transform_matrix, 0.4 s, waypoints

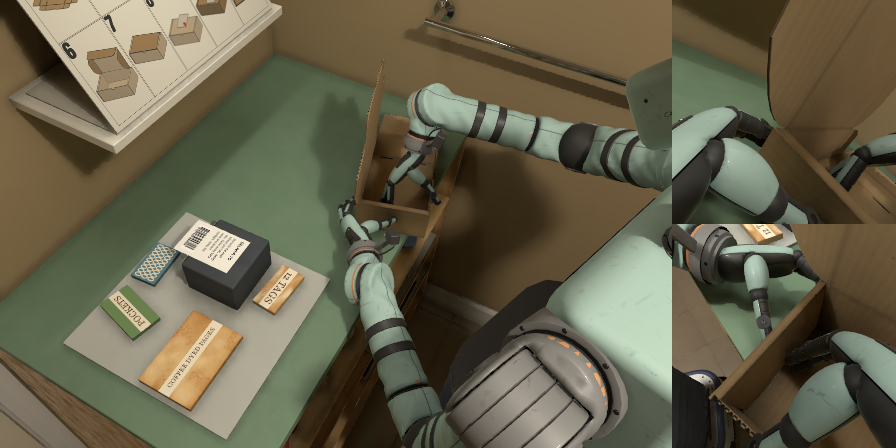R 454 -111 869, -66 4 -75, 54 71 -45, 81, tips 13 -8 104, 17 89 104, 3 89 105. L 503 -41 870, 27 -93 -24, -96 -27 0, 79, tips 12 8 104, 18 -82 106, 3 -85 105. Base. Camera 23 495 1695, 47 -43 -77, -65 -76 3
right matrix: -0.515 0.543 -0.663 0.454 0.702 0.711 0.038 -0.111 0.493 -0.446 -0.747 0.869; gripper: 0.081; thumb: 0.013 -0.008 0.104; index: 0.017 0.089 0.104; middle: 0.003 0.089 0.105
left matrix: 0.069 -0.962 0.266 0.503 -0.232 -0.275 -0.933 -0.041 0.970 0.003 -0.243 0.870; gripper: 0.079; thumb: 0.012 0.008 0.104; index: 0.018 -0.082 0.106; middle: 0.003 -0.085 0.105
base: 0.000 0.000 0.000

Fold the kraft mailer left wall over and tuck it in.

right matrix: -0.518 0.530 -0.672 0.442 0.698 0.716 0.027 -0.113 0.495 -0.454 -0.740 0.859; thumb: 0.012 -0.007 0.104; index: 0.019 0.088 0.105; middle: 0.002 0.088 0.105
left matrix: 0.069 -0.962 0.264 0.505 -0.232 -0.273 -0.933 -0.039 0.970 0.003 -0.242 0.871; gripper: 0.075; thumb: 0.013 0.004 0.105; index: 0.017 -0.081 0.106; middle: 0.004 -0.084 0.105
